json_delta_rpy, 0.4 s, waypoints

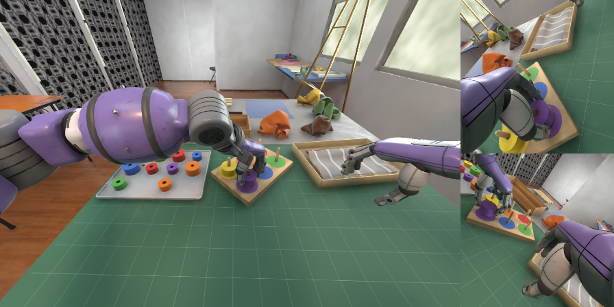R 433 -274 122, 16 7 -98, 92 36 18, 60, tips 15 9 125, 21 84 125, 4 84 125, -13 85 122. L 518 -52 58, 0 0 -100, -69 72 0, 41, tips 15 -16 124, 24 -71 126, 7 -73 125, -10 -43 56. Base. Head 0 37. Camera 219 0 361, 80 0 -60, 0 -100 0

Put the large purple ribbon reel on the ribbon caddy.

{"right": {"thumb": {"thumb_x": 0.0, "thumb_y": 0.3, "thumb_z": 0.0}, "index": {"index_x": 0.0, "index_y": 0.2, "index_z": 0.0}, "middle": {"middle_x": 0.0, "middle_y": 0.2, "middle_z": 0.0}, "ring": {"ring_x": 0.0, "ring_y": 0.2, "ring_z": 0.0}}, "left": {"position": {"x": 0.0, "y": 0.0, "z": -9.8}, "grip": 0.27, "thumb": {"thumb_x": -0.2, "thumb_y": -11.5, "thumb_z": -1.0}, "index": {"index_x": -1.1, "index_y": 5.2, "index_z": -1.0}, "middle": {"middle_x": -0.3, "middle_y": 6.5, "middle_z": -1.7}, "ring": {"ring_x": 0.0, "ring_y": -0.1, "ring_z": 0.0}}, "base": {"forward": -0.1, "left": -0.2, "turn_left": 0.0}, "head": {"pan": 0.1, "tilt": 0.0}}
